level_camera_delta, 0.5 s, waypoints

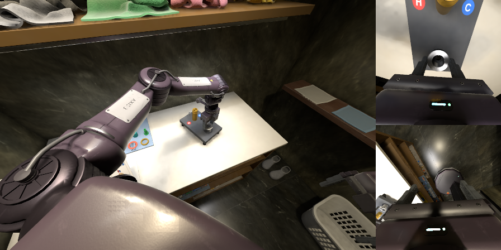R 407 395 43, 0 100 0, 3 0 -100, 110. L 122 588 493, 0 100 0, 74 0 67, 56. Base. Camera 688, 0 77 64, 100 0 0

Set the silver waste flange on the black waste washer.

R499500500 L504504495500500500490 B500500501
